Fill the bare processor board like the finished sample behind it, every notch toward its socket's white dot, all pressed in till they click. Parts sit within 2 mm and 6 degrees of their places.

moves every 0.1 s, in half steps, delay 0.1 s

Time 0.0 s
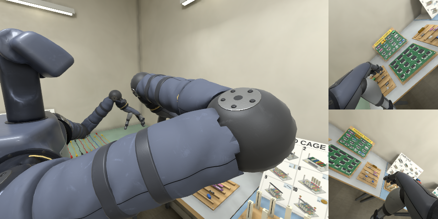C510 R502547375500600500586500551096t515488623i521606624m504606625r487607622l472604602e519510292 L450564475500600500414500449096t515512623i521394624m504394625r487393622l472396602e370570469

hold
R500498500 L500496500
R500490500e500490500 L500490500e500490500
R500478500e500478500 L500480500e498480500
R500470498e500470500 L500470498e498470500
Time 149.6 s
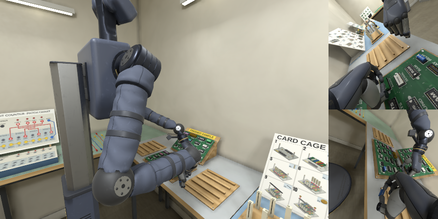C510 R516615407500600500491500600007t518530607i518561608m507544565r490541558l478541553e467555329 L534619454501600499439502579000t518463601i520445602m506456570r491460563l479461556e453542503

L488504507t500505504i498494505m500500502r500500502l500500502
L490490508t500508505i498491505m500501504l500500502
Rr499502499 L494480506t499508504i498491504
R498498500 L498480500t500504501m500500502r499500502l500500502
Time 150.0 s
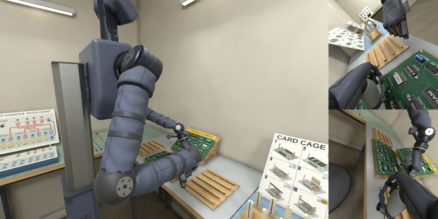C510 R517616407500600500491500600008t518530607i518561608m507545563r490542556l478542551e467555329 L532617455499600500439500579005t518468606i518439607m506457573r491460564l479461558e451541505

Lm500499501
Li500500499r500500502
Li500501500r500500501
R500500500 L500500500
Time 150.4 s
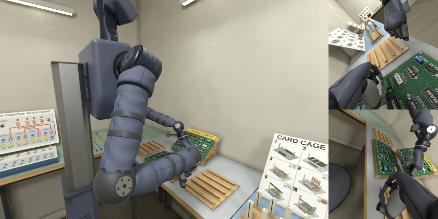C510 R516615407500600500491500600008t518530607i518561608m507545563r490543556l478542551e467555329 L532615455500600500439500579010t518470606i517435608m506456574r490460566l479461559e451540506

R500490500e498490502 L498490500e502486502
R500474500e498474502 L498474500e502470502
R498460500e500462500 L500460500e500460502
R498452500e500458498 L500452500e500458504
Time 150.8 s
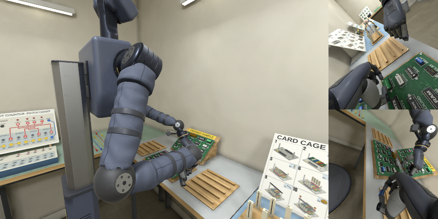C510 R517611407500600500491500600008t518530607i518561608m507545563r490543556l478542551e466550329 L532611455500600500439500579010t518470606i517435608m506456574r490460566l479461559e452535506

R500452500e500458498 L500450500e500456504
R500456500e500458498 L500454502e500458502
R500462500e500460500 L500462502e500460498
R500474500e500462504 L500474500e500464494
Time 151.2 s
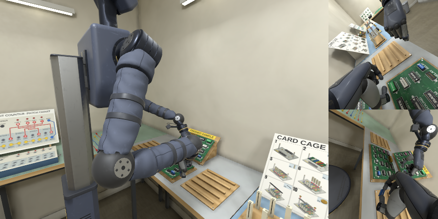C510 R516601407500600500491500600008t518530607i518561608m507545563r490543556l478542551e466541329 L532600455500600500439500579010t518470606i517435608m506456574r490460566l479461559e452525507

hold
R500498500t499506496
hold
hold
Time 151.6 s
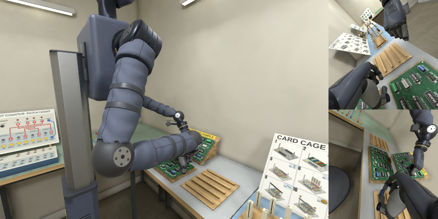C510 R516598407500600500491500600008t518530607i518561608m507545563r490543556l478542551e466538329 L532598455500600500439500579010t518470606i517435608m506456574r490460566l479461559e452523506

hold
Re506496494
Re533484469
Re560472451
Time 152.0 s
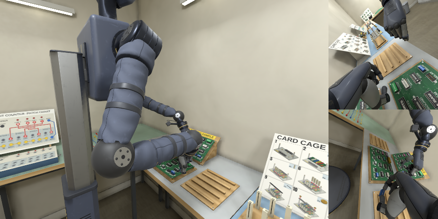C510 R516598407500600500491500600007t518531607i518561609m507545563r490543556l478542551e470537326 L532598455500600500439500579010t518470606i517435608m506456574r490460566l479461559e452523506

Re572466447
Re578464453
R500500502e578462461
Re577462469
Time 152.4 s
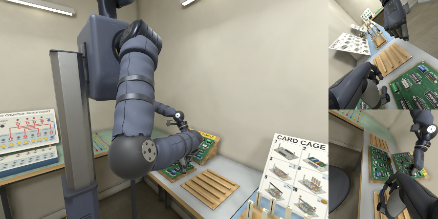C510 R517598407500600500491500600007t518531607i518561609m507545563r490543556l478542551e486529316 L532598455500600500439500579010t518470606i517435608m506456574r490460566l479461559e452523506

Re577460475
Re575460483
Re571462489
Re566464495
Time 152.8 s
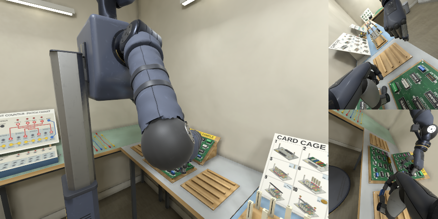C510 R516598408500600500491500600007t518531607i518561609m507545563r490543556l478542551e503520313 L532598455500600500439500579010t518470606i517435608m506456574r490460566l479461559e452523506

Re560466499
Re556468503
Re552470506
Re548472508
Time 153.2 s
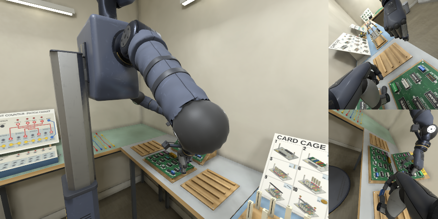C510 R516598407500600500491500600007t518531607i518561609m507545563r490543556l478542551e515514313 L532598455500600500439500579010t518470606i517435608m506456574r490460566l479461559e452523506

Re544474510
Re540476512
Re536478512
Re534480512
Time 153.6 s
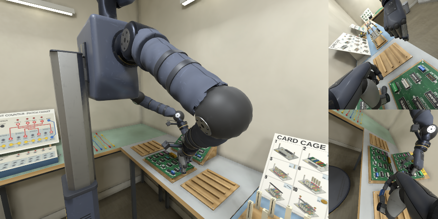C510 R517598407500600500491500600007t518531607i518561609m507545563r490543556l478542551e524508316 L532598455500600500439500579010t518470606i517435608m506456574r490460566l479461559e452523506

Re531482513
Re529482513
Re527482513
Re525484515
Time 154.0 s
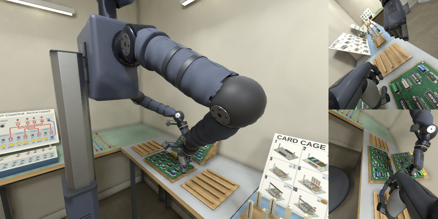C510 R516598408500600500491500600007t518531607i518561609m507545563r490543556l478542551e531504319 L532598455500600500439500579010t518470606i517435608m506456574r490460566l479461559e452523506

Re525484515
Re523486515
Re521486515
Re517488513 Lt499504500i499496499
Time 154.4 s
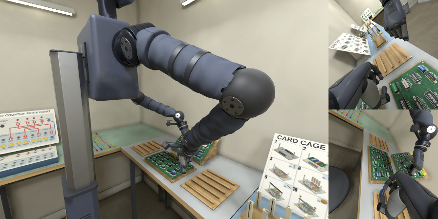C510 R516598407500600500491500600007t518531607i518561609m507545563r490543556l478542551e536501323 L532598455500600500439500579010t518470606i517435608m506456574r490460566l479461559e452523506

R498502502500510500500 L494500506t499512501i499488499
R494504508500522500500e484520493 L485500515498500498500t498515503i498486501
R489506518500544500500e464542490 L468500535t498511502
R489508528500566500500e446564492 L452502554500500500500t499505501
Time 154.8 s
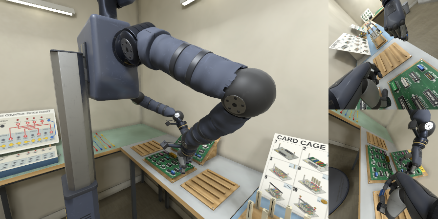C510 R516599409500600500503500600007t518531607i518561609m507545563r490543556l478542551e533506322 L530598458501600499439501579028t516483608i516424608m506456574r490460566l479461559e448523510

R484514535500584500500e430586505 L437502573
R480516545500596498500e413606526 L422502591
R478518549498602498500e398616547 L413502600
R478520549498604498500e387616569 L409504600
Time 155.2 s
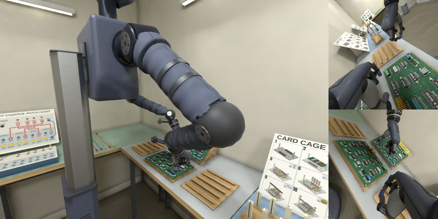C510 R512602417499600501564500577007t518531607i518561609m507545563r490543556l478542551e515527327 L515598475501600500439501579032t516485608i516421609m506456574r490460566l479461559e430520521

R478520549498604498500e380606589 L411504600
R478520549498604500500e377590609 L413504600
R476522549498604500500e380570623 L411504600
R476522549498604500500e400550636 L411504600
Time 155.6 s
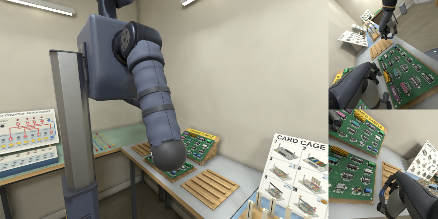C510 R508607428500600501600500509007t518531607i518561609m507545563r490543556l478542551e489547349 L495599497501600500439501579032t516485608i516421609m506456574r490460566l479461559e411514529

R476520547498602500500e420530639 L413504600
R478518545498600500500e434512637 L415504598500498502500
R482518537500584500500e469500613 L424502587
R489520524500560500500e505494574 L439502569500500500500
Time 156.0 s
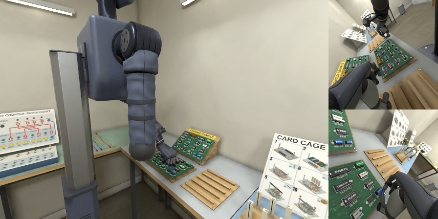C510 R503611438500600500578500437007t518531607i518561609m507545563r490543556l478542551e475550377 L475600519500600500438501579032t516485608i516421609m506456574r490460566l479461559e397509531

R498522510500534502500e518496541 L462502544
R500522502500512502500e515498517 L483502519
R500518498e514500507 L496500504
R500512498500500500500e514500501
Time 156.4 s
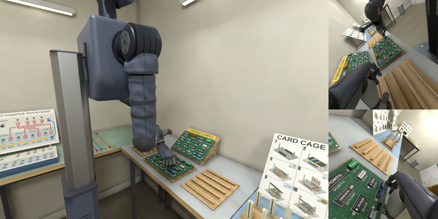C510 R502616440500600500562500422007t518531607i518561609m507545563r490543556l478542551e479550383 L468600528501600499438501579032t516485608i516421609m506456574r490460566l479461559e394507531

Re510500500
hold
R500500500
hold
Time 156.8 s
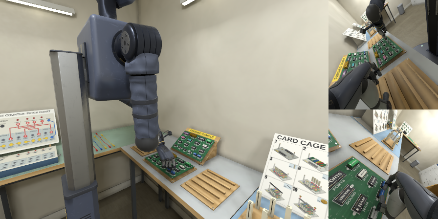C510 R502617440500600500562500422007t518531607i518561609m507545563r490543556l478542551e480550383 L468600528501600500438501579032t516485608i516421609m506456574r490460566l479461559e394507531

hold
hold
R500502498500498500500
R500504498500496500500e514500495
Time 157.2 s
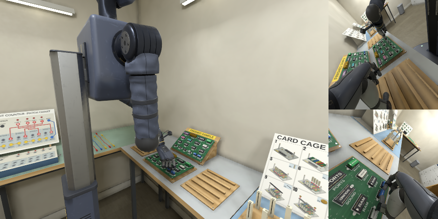C510 R502617440500600500562500422007t518531607i518561609m507545563r490543556l478542551e480550383 L468600528501600500438501579032t516485608i516421609m506456574r490460566l479461559e394507531

R500506498500496500500e518500497
R502506498e514498501
R500504500e508498500
R500504500t499504498i501494497
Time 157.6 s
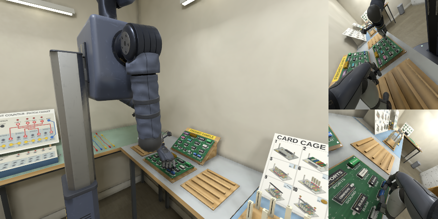C510 R502618440501600500564500423007t517531607i518561609m507545563r490543556l478542551e483549383 L468600528501600500438501579032t516485608i516421609m506456574r490460566l479461559e394507531

Rt500501499i501498499
R500502500t500499500i500501500
R500496500t501497500i500502500
R500492500t500501499i500498499m499499511r500497510l501497509
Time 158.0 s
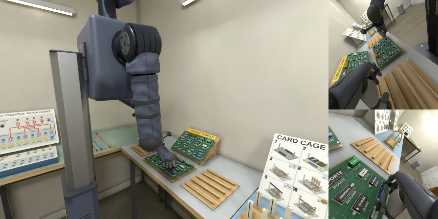C510 R502618440500600500564500423009t517530607i518562608m507545563r490543556l478542551e483549383 L468600528501600500438501579032t516485608i516421609m506456574r490460566l479461559e394507531

R500492500t500505498i500495498m499499510r500497509l501498508
R500494500t500507498i501493498m500500505r500499505l501499504
R498496500t500504500i501495500m500500503r500500503l500500503
Rt500502501i500496501
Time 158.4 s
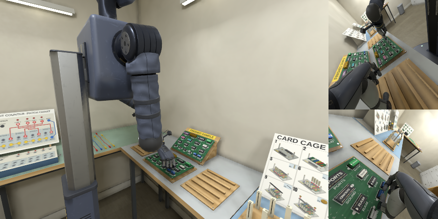C510 R502616440500600500564500423000t518535605i519557607m506544571r490541563l479539558e483549383 L468600528501600500438501579032t516485608i516421609m506456574r490460566l479461559e394507531

R500502502i500496501m500500503
R500504502t500502501i500496501
R500508502t500503501i501496500
R498512500t500504500
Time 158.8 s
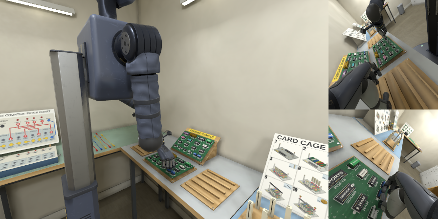C510 R502617441500600500564500423000t518537607i519552608m506543574r490540566l478539560e483549383 L468600528501600500438501579032t516485608i516421609m506456574r490460566l479461559e394507531

R498522500t500504500e510498506
R498534500t500504500e518498509
R500538498e512500509
R500542498
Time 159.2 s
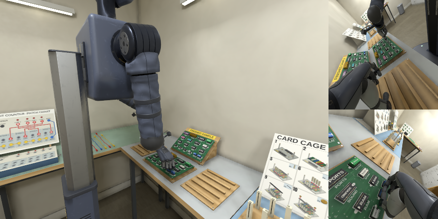C510 R502618441502600501563499423000t517540604i520553605m506544574r490540566l478539560e486549384 L467600527501600500438501579032t516485608i516421609m506456574r490460566l479461559e394507531

R502544496
R502540496t500493503i498508504
R502526496t501491504i498509505
R502508496t501490505i497511506 L506500504
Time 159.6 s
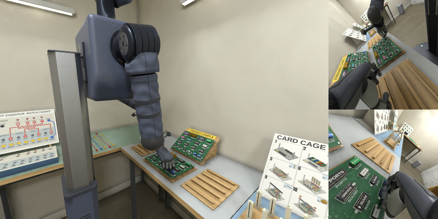C510 R502619441502600501564500423000t517540602i520553603m506544574r490540566l478539560e486549384 L467600527501600500438501579032t516485608i516421609m506456574r490460566l479461559e394508531

R500490496t501489506i497512507
R500480494t501490505i497512506
R500484496t500496502i498507503
Rt499502499i500498499
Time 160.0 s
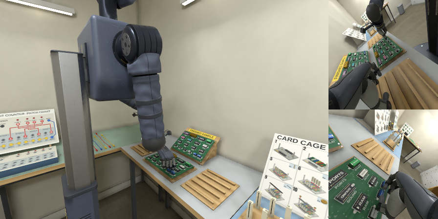C510 R502616441500600500564500423011t518529609i517566610m506544574r490540566l478539560e486550383 L468600528501600500438501579032t516485608i516421609m506456574r490460566l479461559e394507532

R500498500t499505498i501494498
hold
R500498500
R500490500
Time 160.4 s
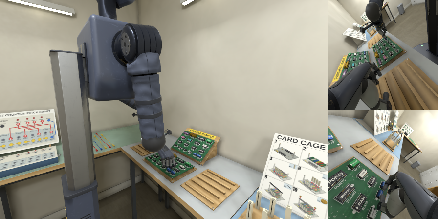C510 R502615441500600500564500423004t517533607i518561608m506544574r490540566l478539560e486549383 L468600528501600500438501579032t516485608i516421609m506456574r490460566l479461559e394507532

R502476498t500494500i499506499
R506448496t499486500i498514499e477502485
R517426489t499482503i498518501e425504481
R543432468t498486502e431504471
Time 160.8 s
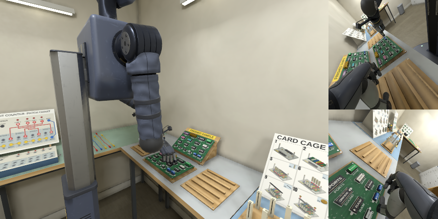C510 R504604440500600501564501423021t517522607i516573608m506544574r490540566l478539560e479550380 L468600528500600500438501579032t516485608i516421609m506456574r490460566l479461559e394507531

R571452445e478502459
R593474432500490498500e525502439
R608494425500476500500e554498418
R614502421500446500500e577486385
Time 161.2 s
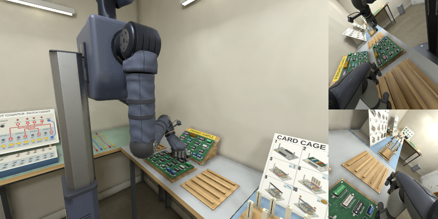C510 R523598426500600500570500429032t515515609i516580609m506544574r490540566l478539560e482550367 L468600528501600499438501579032t516485608i516421609m506456574r490460566l479461559e394507531

R610500423500416498500e591464352
R593498432500400498500e597438340
R577500445500392500500e599412350
R548500466500390500500e594398374
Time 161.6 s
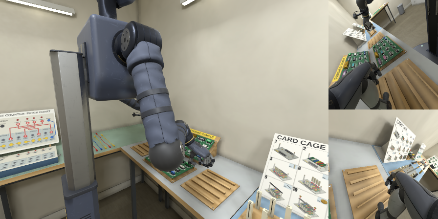C510 R544598411500600499600500493032t515515609i516580609m506544574r490540566l478539560e503537334 L468600528501600500438501579032t516485608i516421609m506456574r490460566l479461559e394507531

R523500483502390500500
R506502494502390502500
R500500500502396502500
R498500500502420500500
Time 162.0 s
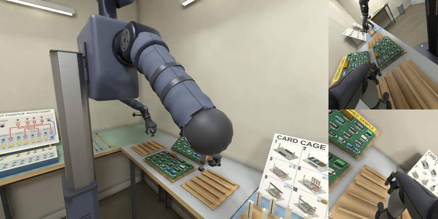C510 R547597409500600499572500569032t515515609i516580609m506544574r490540566l478539560e521516319 L468600528501600500438501579032t516485608i516421609m506456574r490460566l479461559e394507531

R500500498502446500500
R500502500500472502500
hold
hold
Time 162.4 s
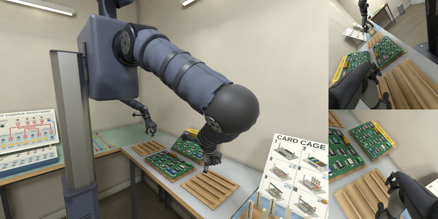C510 R547598409500600500552500585032t515515609i516580609m506544574r490540566l478539560e527509319 L468600528501600500438501579032t516485608i516421609m506456574r490460566l479461559e394507531

hold
hold
hold
hold
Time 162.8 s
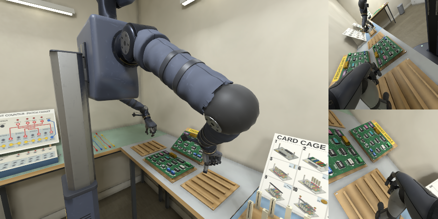C510 R547598409500600500553500585032t515515609i516580609m506544574r490540566l478539560e527509319 L468600528501600500438501579032t516485608i516421609m506456574r490460566l479461559e394507531

hold
hold
hold
hold
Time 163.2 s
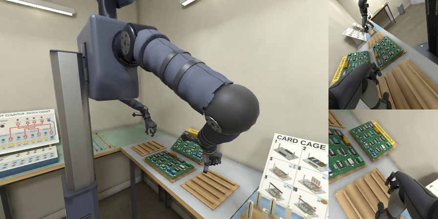C510 R547598409500600500553500585032t515515609i516580609m506544574r490540566l478539560e527509319 L468600528501600500438501579032t516485608i516421609m506456574r490460566l479461559e394507531

done
